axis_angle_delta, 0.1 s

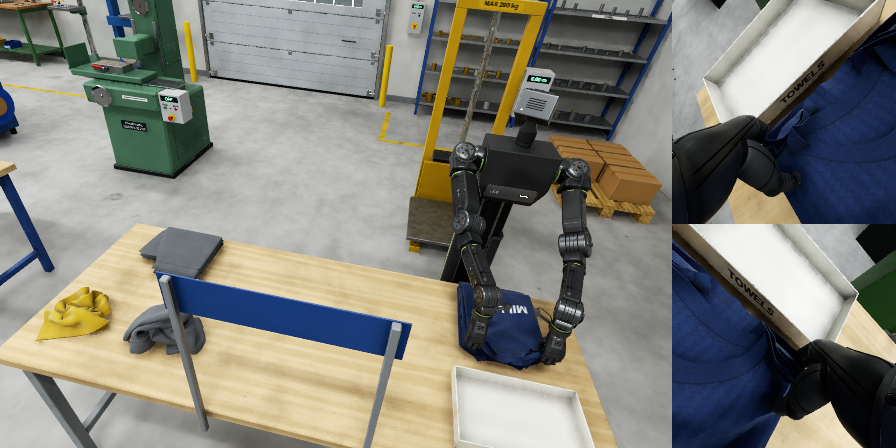R 627 -94 80, -44 0 -90, 90 0 -44, 25, tips 13 21 105, 18 58 105, 3 58 105, -11 59 103, -23 60 92. L 626 128 81, -43 0 -90, -90 0 43, 24, tips 13 -21 104, 18 -58 105, 3 -58 105, -11 -58 102, -23 -60 92. Base. Camera 1571 -473 1155, -80 -13 -58, -21 98 7

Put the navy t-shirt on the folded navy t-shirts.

right position: -0.1 0.0 0.0; gripper: 2.5; thumb: 0.0 0.0 0.0; index: 0.0 0.0 0.0; middle: 0.0 0.0 0.0; ring: 0.0 0.0 0.0; little: 0.0 0.0 0.0
left position: -0.1 0.0 0.0; gripper: 2.4; thumb: 0.0 0.0 0.0; index: 0.0 0.0 0.0; middle: 0.0 -0.1 0.0; ring: 0.0 0.0 0.0; little: 0.0 0.1 0.0
base: 0.0 0.0 0.0
